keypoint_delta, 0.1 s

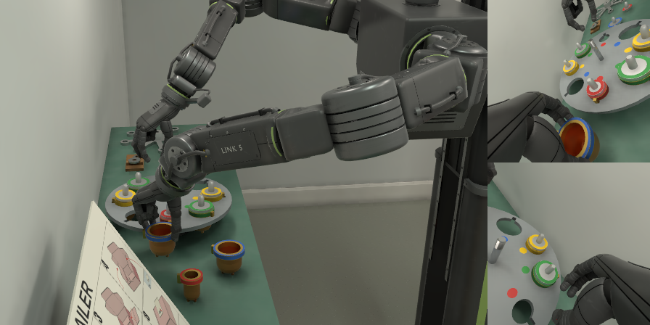R -185 525 1268, -1 100 0, -92 -1 -39, 24, tips 13 21 105, 20 57 105, 6 58 106, -9 35 54, -18 32 49. L -140 550 992, 0 100 0, 76 0 -65, 49, tips 13 -8 105, 20 -69 105, 5 -70 105, -8 -33 49, -18 -33 44. Base. Camera 1419, 0 39 92, 100 -1 0

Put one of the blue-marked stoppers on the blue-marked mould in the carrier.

R520531553504501505501501493t500500500i500500500m500500500r500500500l500500500 L489464521494499516506500481t501484498i499508499m500507499r500500500l500500500 B500500500
